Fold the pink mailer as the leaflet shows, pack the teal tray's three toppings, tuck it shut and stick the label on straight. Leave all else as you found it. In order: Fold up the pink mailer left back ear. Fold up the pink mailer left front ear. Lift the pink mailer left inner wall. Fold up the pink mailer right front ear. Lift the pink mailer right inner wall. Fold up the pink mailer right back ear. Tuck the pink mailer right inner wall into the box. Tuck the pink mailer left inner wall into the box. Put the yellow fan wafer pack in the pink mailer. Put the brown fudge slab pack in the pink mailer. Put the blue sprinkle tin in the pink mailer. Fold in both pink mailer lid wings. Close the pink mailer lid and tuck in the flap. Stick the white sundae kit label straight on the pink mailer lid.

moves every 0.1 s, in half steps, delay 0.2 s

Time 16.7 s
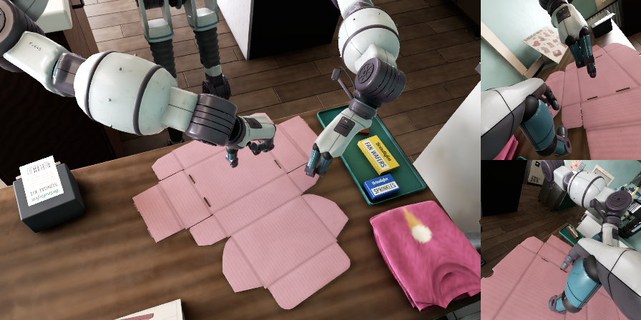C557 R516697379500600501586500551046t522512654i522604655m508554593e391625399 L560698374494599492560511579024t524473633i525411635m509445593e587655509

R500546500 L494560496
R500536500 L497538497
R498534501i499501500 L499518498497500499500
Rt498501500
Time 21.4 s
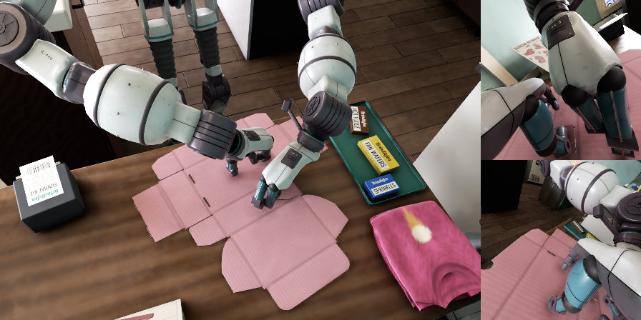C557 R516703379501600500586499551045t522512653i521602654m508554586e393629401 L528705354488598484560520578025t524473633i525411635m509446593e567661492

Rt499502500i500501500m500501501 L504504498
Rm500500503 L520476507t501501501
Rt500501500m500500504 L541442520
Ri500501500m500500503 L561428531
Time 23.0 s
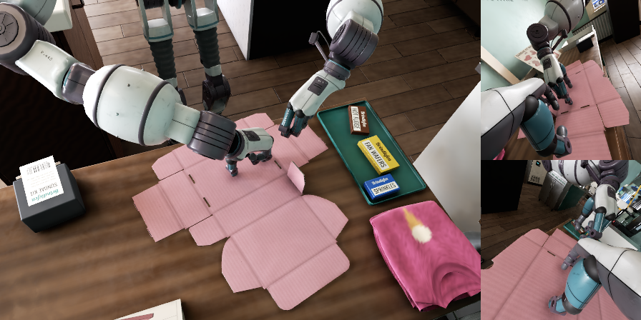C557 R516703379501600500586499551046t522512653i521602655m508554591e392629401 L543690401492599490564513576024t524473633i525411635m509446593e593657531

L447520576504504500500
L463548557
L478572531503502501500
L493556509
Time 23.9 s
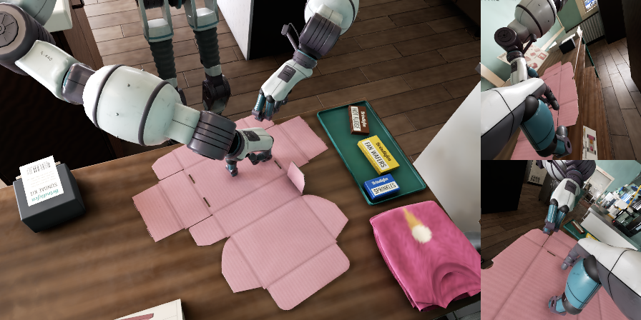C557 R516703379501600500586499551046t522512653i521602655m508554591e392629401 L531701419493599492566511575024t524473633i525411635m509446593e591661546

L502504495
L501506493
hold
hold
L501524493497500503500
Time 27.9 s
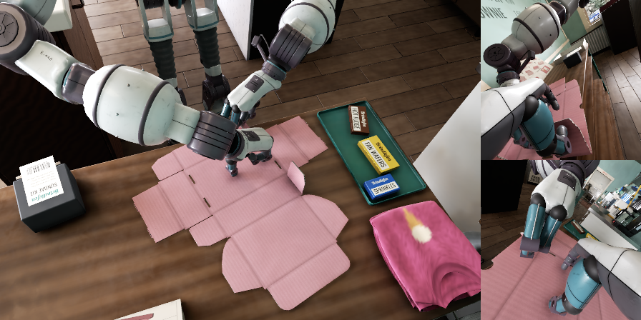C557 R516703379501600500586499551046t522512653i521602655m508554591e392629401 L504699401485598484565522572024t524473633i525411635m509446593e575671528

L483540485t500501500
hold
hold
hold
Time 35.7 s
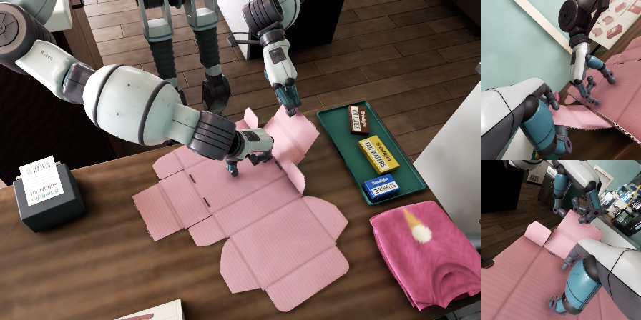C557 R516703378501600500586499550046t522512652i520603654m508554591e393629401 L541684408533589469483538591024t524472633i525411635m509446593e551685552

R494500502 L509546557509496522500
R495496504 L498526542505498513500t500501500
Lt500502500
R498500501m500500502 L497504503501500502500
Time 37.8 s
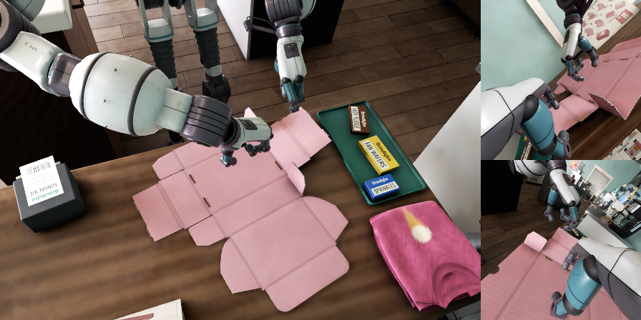C557 R509690377500600499587500549031t524523638i524594640m508554593e381621400 L542685418512597479490522597039t520483645i522401646m509446593e566678555

R394494475502512499500t500505498i499500501m500500499e411478526 L487454479515532511500i500497502
R395494477501512502500t500498501i500500499m501500500 L484462472515532509500
R396498478502512499500t500500501i501497499m501500500 L481476460511534506500t500501500
R395500481503512497500t500503499i500497499m500500499 L477486449508536503500t499501500
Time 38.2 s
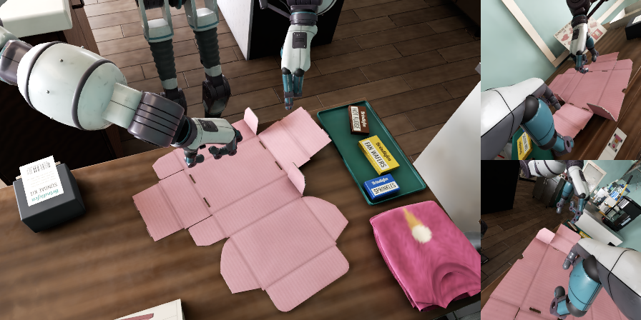C557 R487688371501600499591500541025t524528633i524592636m508554593e362616405 L539674415502599488512511599045t523487654i522397654m509446593e578671541

R395520498504512494500t500501500i500499500m499500500 L471498441507536501500
R404538518505512487500i500499500 L469502435504536500500
R430568525505510487500e439502547 L470506434504536498500t499500500
R459586515503508492500t500499500 L471506436502536499500
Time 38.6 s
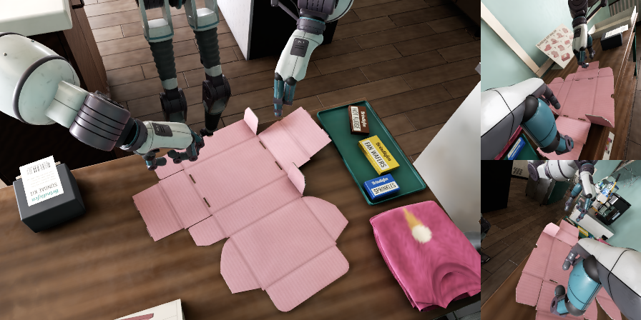C557 R465689370504600501594496532024t524528633i525590635m508554592e344613416 L534672404499600494537506593047t522488654i522396655m509446593e581666524

R485568506 L472508434502536499500
L472508434504536498500
R500502500i500501500 L470506434504534498500
R498500501500500500500 L469510437502534499500
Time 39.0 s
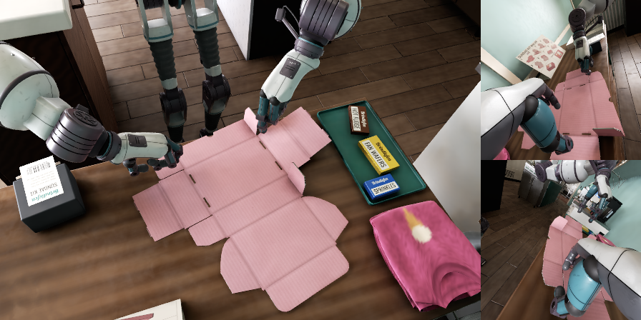C557 R458703373510599503595490528025t524527634i525589635m508554593e341616419 L527673390499600497561503579047t521488654i522396655m509446593e579661506

L471526441502534499500
L474548444502530499500
R500502500 L482576462502520499500
L493592483
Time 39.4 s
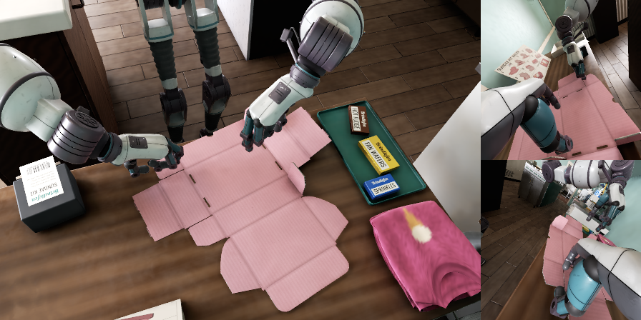C557 R458703373510599503595490528025t524527634i525590635m508554593e340616420 L521677377500600500579500561047t521488654i522396655m509446593e573656490

L499568498
hold
L501500502
hold
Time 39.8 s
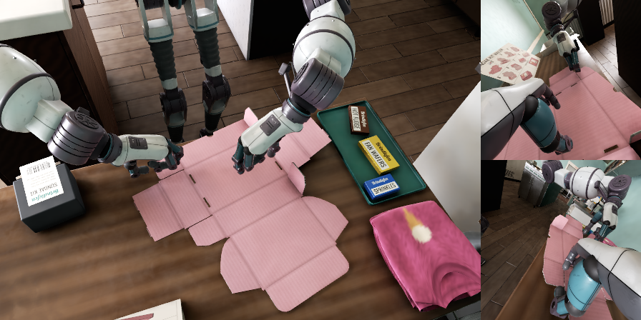C557 R458703373510599503595490528025t524527634i525590635m508554593e340616420 L519692373500600501583500556047t521488653i522396655m509446593e570659490

hold
hold
R500498500
R502496499 L502496499
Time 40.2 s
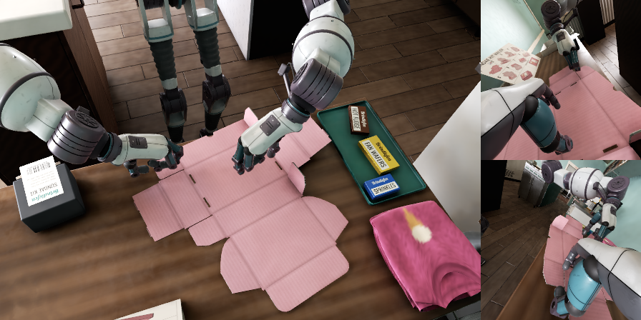C557 R458703373510599503595490528025t524527634i525590635m508554593e340616420 L519692373500600500582500557047t521488653i522396655m509446593e570659491

R501496497 L501496497
R501498497
L500500500
hold
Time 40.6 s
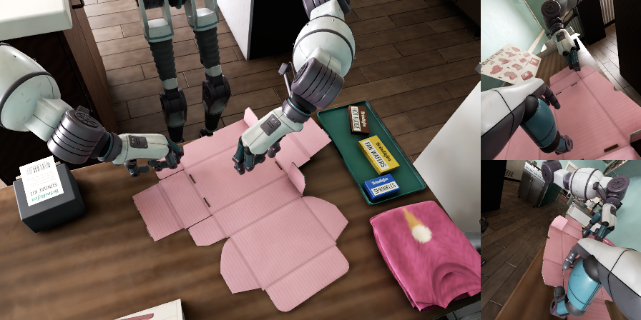C557 R458703372510599503595490528025t524527634i525590635m508554593e341616419 L520691373500600500582500557047t521488653i522396655m509446593e570658490

hold
L502534499500502500500
R500504500 L502566499500504500500
R499522503500502496500 L502566499
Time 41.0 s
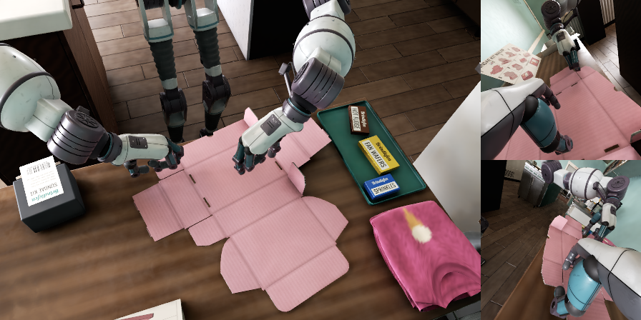C557 R458702372510599503595490528025t524527634i525590635m508554593e341616419 L520692373500600500582500557047t521488653i522396655m509446593e570659491

R500536504501504493500 L501542497
R500534504502502495500 L500532500
R502524504 L499530503
R503514501 L501528502
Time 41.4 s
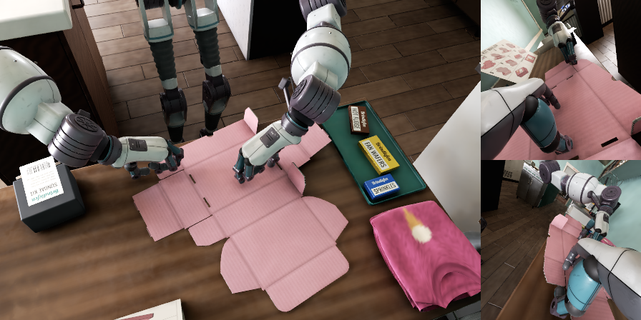C557 R458708373513599503596487526025t524527634i525590635m508554593e341619421 L520703372500600500583500555047t521488653i522396655m509446593e568661492

hold
L501530502
Lt501499500
hold
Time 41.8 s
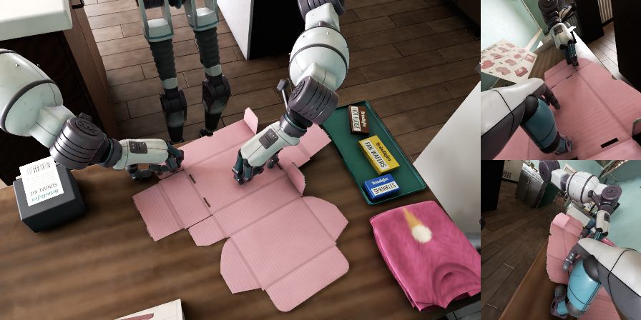C557 R458709373513599503596487526024t523527632i525590635m508554593e341619421 L520703372500600500583500555048t521489653i521396654m509446593e567661491

R510506502500500500500t502499502
R516502506501500502500 Lt502499500
R520500507499500503500 Lt502498500
R519500505499500503500t502499502
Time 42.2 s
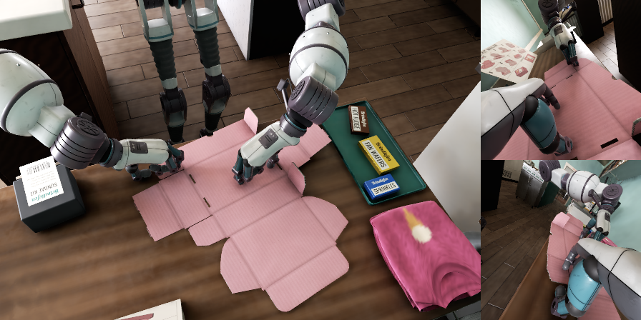C557 R458709374512599503596488526024t523527632i525590635m508554593e342619420 L520703372500600500583500555048t520489653i521396654m509446593e567661491

Li501499501
R506500500 Lt503498501
Rt501501500
hold
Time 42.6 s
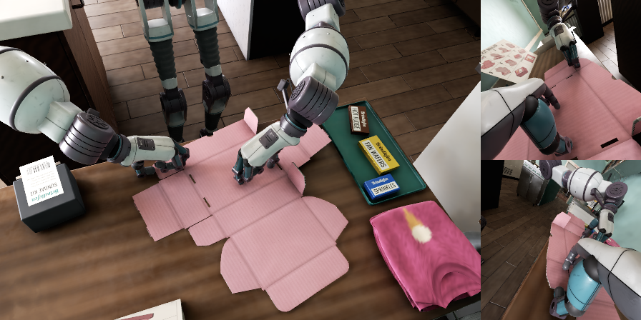C557 R461708375509600502596490527026t524525634i525590635m508554593e343619420 L520703372500600499583501555048t521489653i521396654m509446593e567661492

Rt501502499 Lt502497500i500498500
R506502500
hold
Rt501503499 Lt502497501
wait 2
R506494500502502490500t501504498 Li500497500
R506488500505500481500e488502512 Lt502496500
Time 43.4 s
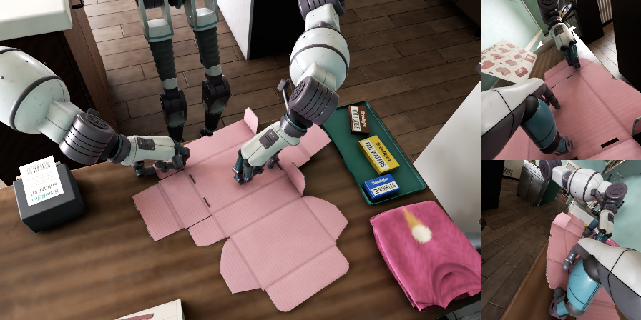C557 R461708375510599502596490527027t524525634i525590635m508554593e343619420 L520703372500600499583500555048t521489653i521396655m509446593e568661491

R506480500507500475500t500505498 Lt503496500
R509474501508500473500t500505498
R512468504508500473500
R518466506507500475500t500506497
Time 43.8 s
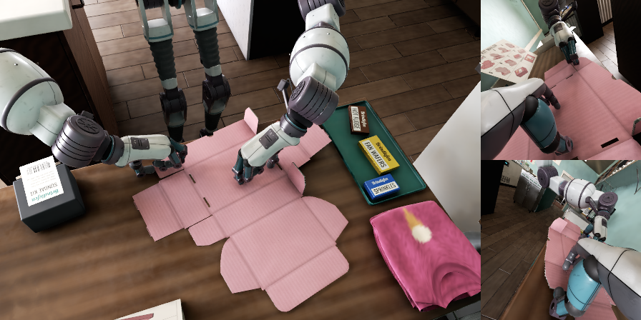C557 R461705375523597506594476526027t525525634i525590635m508554593e339620423 L520703372500600499584500555048t521489653i522396654m509446593e568661491

R524464510506500482500
R530468514504500488500t500506498
R538476519503502497500
R546484522500502504500t499503501 Li500497501
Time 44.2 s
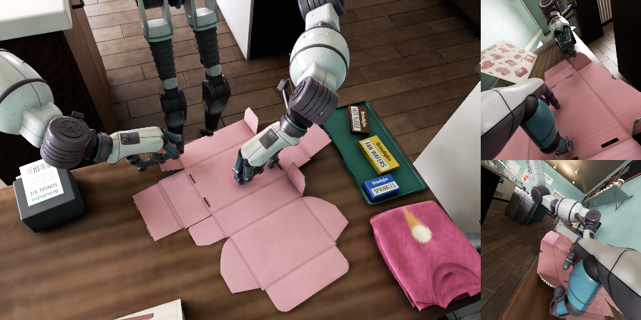C557 R464696377537592510589462525024t525528631i525590635m508554593e337621425 L520703372500600499584500555048t521489653i522396654m509446593e568661491

R554494525498500510500t499501503e519490477 Lt503496501
R557506528497500514500t498499504
R557518528496500517500t498496505
R556526526496500517500t498494504 Lt501496500i500500499m500500499
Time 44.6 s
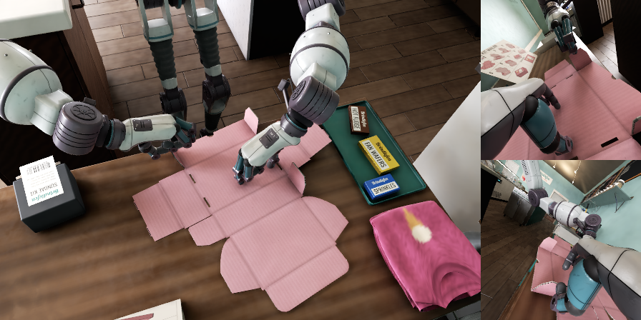C557 R473692382533594509591466525018t526534629i525590635m508554593e341619421 L520703372500600499584500555047t521488653i521396655m509446593e568661492

R555526527495500515500t499496502 Lt500493500i500504500m500500497
R554536530498500510500t500497501 Lt501490499i501509499m500501496
R545550525498500505500t500498500e538524486 Lt500492499i500507500m500500496
R533558517e530526494 Lt501494500i501505500m500500496
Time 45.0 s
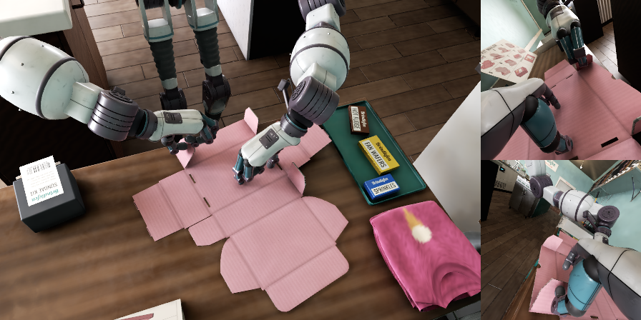C557 R484697389521598506594478526025t523527635i525590635m508554593e349622416 L520703372500600500584500555047t521488654i521396655m509445591e568661491

R518540508t501500499e517518499 Lt501495500i501503500m500500496
Lt501496500i501502500m500500496
Lt501497500i500501500m500500498
Lm500500501
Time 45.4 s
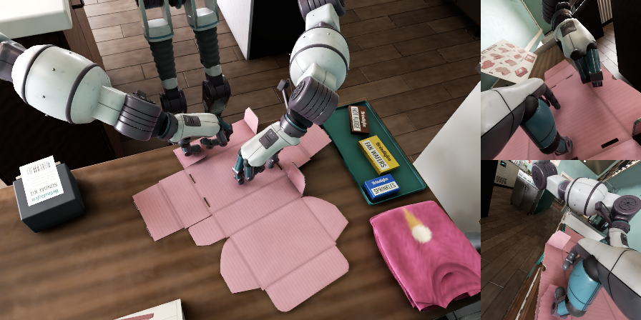C557 R489705392519598505594480526026t523526633i525590635m508554593e353625415 L520703372500600499583500555047t521489653i522397654m509446586e567661491

R501506497t501501501i500498500 Li500500501m500500503
R491484493501500502500t501504500i500495500 Lt501498501m500500504
R477460486500500504500t501505500 Li500499500m500500503
R460456478492496506500i501495500 Lt501498500i500499500m500500502
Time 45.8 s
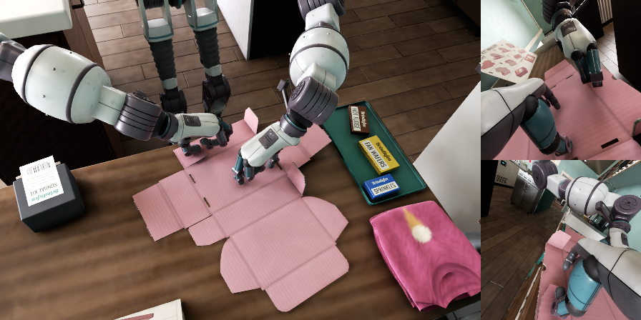C557 R488704392518598505595481526023t523528633i525588635m508554593e353624415 L520703372500600499583500555047t521489653i521397655m509446587e567661492

R450474478486492508500i501495500 Lm500500502
R443490483484490509500t500502500i500495500
R442496481482490508500t500502500i500495500e465466510
R440498482482488508500t500503500i500495500e465466510 Lm500500501
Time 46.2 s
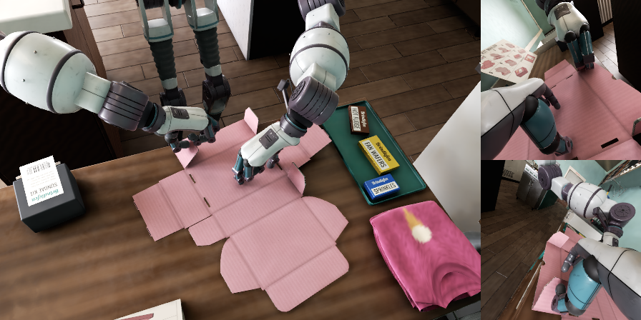C557 R478697388513599496594488532015t524532633i526581635m508554593e346617416 L520703372500600499583500555047t521489653i521396654m509446590e567661492

R445500482484488509500t500503500i500495500e468470511
R468502490490492506500t500504500i500495500
R494504496t500504500i501495500 Lt501499501
Rt500504500i501495500
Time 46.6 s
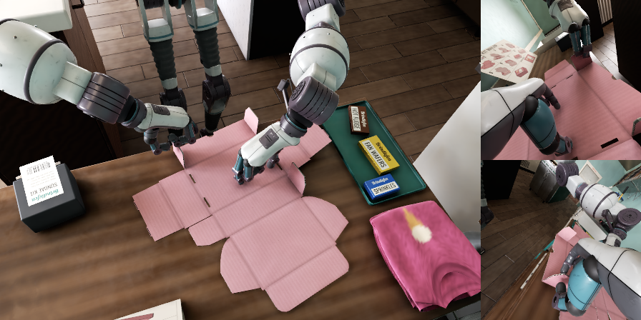C557 R467696385510598485592497540009t524536633i526575635m508554593e339611418 L520703372500600499583500555047t521489653i521397654m509446591e567661492

R506506500t500503500i501495500
Rt500504500i500495500
R504504500t500504500i500495500
R504504500t500505500i500496500
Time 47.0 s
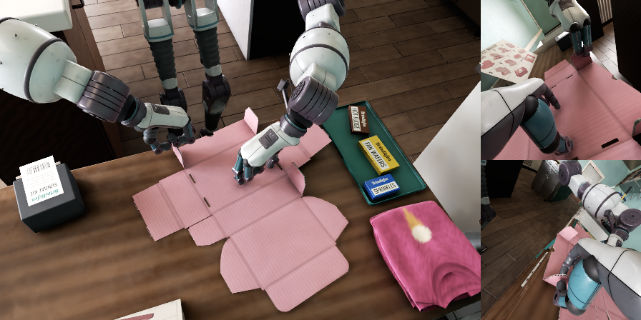C557 R468697385509598485592498540001t524540633i527569636m508554593e340611418 L520703372500600500583500555047t521489653i521397654m509446591e567661491

R507504497t500505500
R512496486508500503500t500505500
R517488473515500509500t500502499i500497499
R521484463518500512500t501507496i502491495m500500497
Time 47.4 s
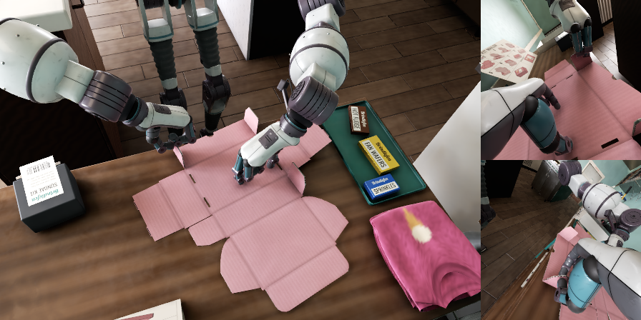C557 R469696385508599487592498540000t524545634i528566636m508554593e342612417 L520703372500600499583500555047t521489653i521397654m509446591e567661491

R525488457520500511500t502512493i503486491m500499496
R526492454521500513500t502515492i503485490m500500496
R528496454521500513500t502516492i503484490m501500496
R529504451521502513500m501500496
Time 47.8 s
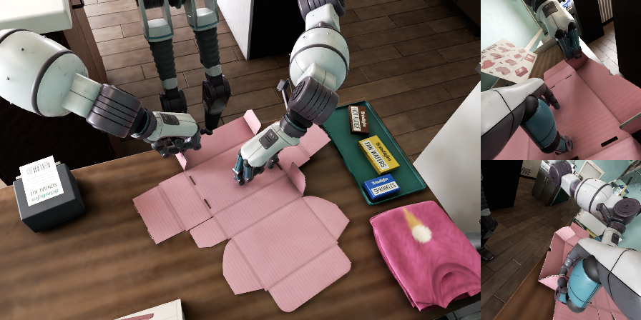C557 R473694378500600501592500540000t524546633i528564636m508554589e352614410 L520703372501600499583500556047t522488653i520396654m509446591e567661491

R529512451521502513500i503484489m500500496
R528524454519500514500m500500496e579512467
R527536456519500514500e581514471
R524546460521502515500m500500496e582520474
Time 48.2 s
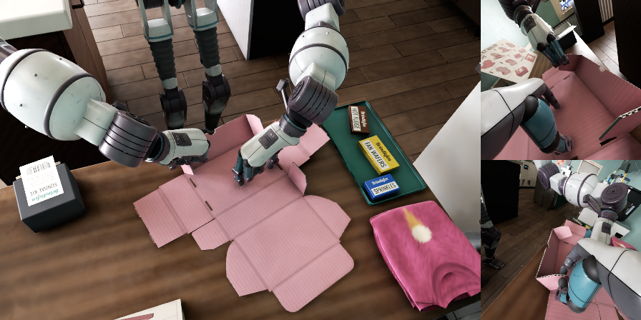C557 R478694370491598516591502541000t523546632i528564636m509554584e367617403 L520703372501600499583500556047t520488653i520395654m509446591e567661491

R519550468521502515500e578524480
R510542483e548516491
Rm500502499e515508500
R496514502499500503500
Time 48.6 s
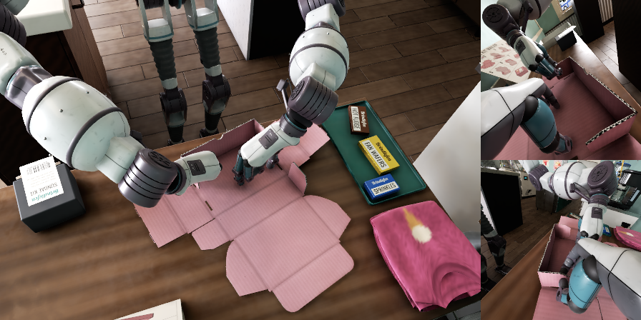C557 R482700364483594529591504541000t521546632i528564635m509554580e383620398 L520703372501600500583500556047t521488653i520395654m509446591e567661491

hold
R496514502
Rt504512495i502488493
R494514502t502504498i501496498
